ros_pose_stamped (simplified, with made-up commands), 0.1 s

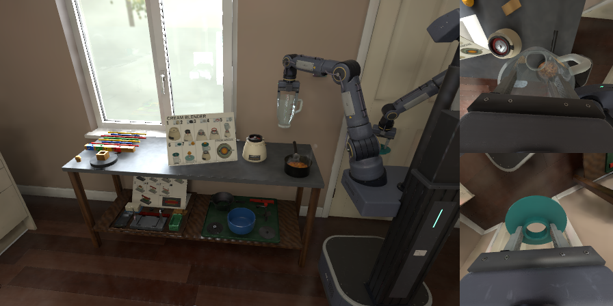R 342 -34 149, 23 -12 -97, 46 89 0, 55. L 414 498 367, 0 0 -100, -9 -100 0, 80. Base. Camera -992 773 811, 88 3 -48, 3 -100 0
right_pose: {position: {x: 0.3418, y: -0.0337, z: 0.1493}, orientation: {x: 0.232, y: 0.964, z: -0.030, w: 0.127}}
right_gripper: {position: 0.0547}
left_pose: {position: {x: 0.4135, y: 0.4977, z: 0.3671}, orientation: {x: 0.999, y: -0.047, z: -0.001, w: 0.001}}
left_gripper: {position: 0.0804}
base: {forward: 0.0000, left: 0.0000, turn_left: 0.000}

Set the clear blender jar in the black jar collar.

right_pose: {position: {x: 0.3420, y: -0.0337, z: 0.1493}, orientation: {x: 0.233, y: 0.964, z: -0.031, w: 0.127}}
right_gripper: {position: 0.0447}
left_pose: {position: {x: 0.4138, y: 0.4975, z: 0.3679}, orientation: {x: 0.999, y: -0.047, z: -0.001, w: 0.002}}
left_gripper: {position: 0.0838}
base: {forward: 0.0035, left: 0.0000, turn_left: 0.002}
